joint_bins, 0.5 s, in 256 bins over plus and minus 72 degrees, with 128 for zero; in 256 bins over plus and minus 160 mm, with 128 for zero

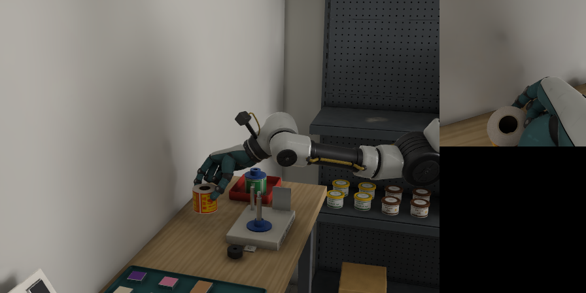R joints 29 19 73 -2 -53 79, 648 -430 91, 59 27 -76, 41 -91 0, 34, tips 15 13 124, 15 80 125, 6 43 68, -10 40 60, -21 40 55. Torso joints 418. Base. Camera 861 738 589, -20 -93 -31, -98 21 -2

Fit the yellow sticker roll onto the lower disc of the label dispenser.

110 129 178 129 95 131 50 128 128 128 128 128 128 128 128 125 128 129 126 128 129 126 128 128 128 128
